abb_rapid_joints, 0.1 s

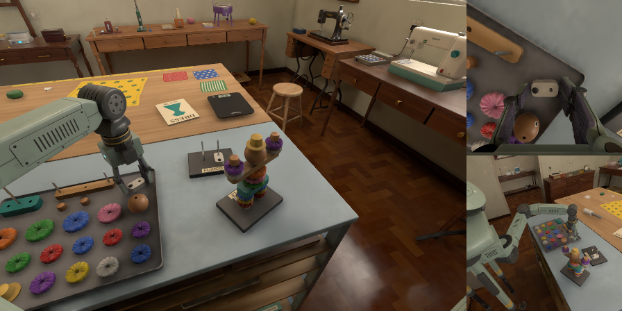R joints -49 108 90 97 73 88 -66, 747 -3 876, 0 0 -100, 33 -94 0, 55. Torso joints 599. Base. Camera 231 -41 1339, 67 -37 -64, -48 -88 0
MoveAbsJ [-49.2,107.6,90.4,96.7,72.7,87.9,-66.4], vmax, fine, tool0;
g_MoveTo 55.3;
Set_torso [599.3];
Set_base [0.0,0.0,0.0];

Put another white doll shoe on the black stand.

MoveAbsJ [-49.2,107.6,90.4,96.7,72.7,87.8,-66.9], vmax, fine, tool0;
g_MoveTo 39.3;
